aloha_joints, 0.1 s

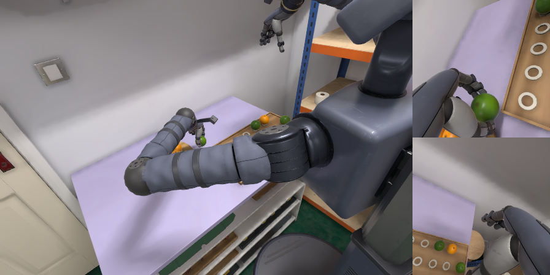R joints 118 27 -76 99 -96 101 -109, 500 -60 453, 0 0 -100, 100 0 0, 96, tips 15 -12 123, 21 106 124, 4 106 125, -13 107 122, -28 104 102. L joints 63 64 -73 106 68 -50 15, 547 263 92, 0 0 -100, -87 49 0, 43, tips 15 -18 124, 23 -75 126, 6 -75 126, -10 -41 56, -22 -42 51. Torso joints 662. Base. Camera -197 464 706, 75 -23 -62, -38 -92 -11
[1.096, 1.119, -1.272, 1.851, 1.189, -0.870, 0.257, 0.44, 0.015, -0.018, 0.124, 0.023, -0.075, 0.126, 0.006, -0.075, 0.126, -0.010, -0.041, 0.056, -0.022, -0.042, 0.051, 2.060, 0.466, -1.321, 1.729, -1.683, 1.768, -1.907, 1.00, 0.015, -0.012, 0.123, 0.021, 0.106, 0.124, 0.004, 0.106, 0.125, -0.013, 0.107, 0.122, -0.028, 0.104, 0.102, 0.662, 0.000, 0.000, 0.000]

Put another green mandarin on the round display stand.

[1.091, 1.147, -1.253, 1.746, 1.270, -0.849, 0.144, 0.29, 0.016, -0.034, 0.121, 0.022, -0.067, 0.124, 0.006, -0.066, 0.123, -0.010, -0.043, 0.056, -0.021, -0.042, 0.051, 2.060, 0.466, -1.321, 1.729, -1.683, 1.768, -1.907, 1.00, 0.015, -0.012, 0.123, 0.021, 0.106, 0.124, 0.004, 0.106, 0.125, -0.013, 0.107, 0.122, -0.028, 0.104, 0.102, 0.662, 0.000, 0.000, 0.000]
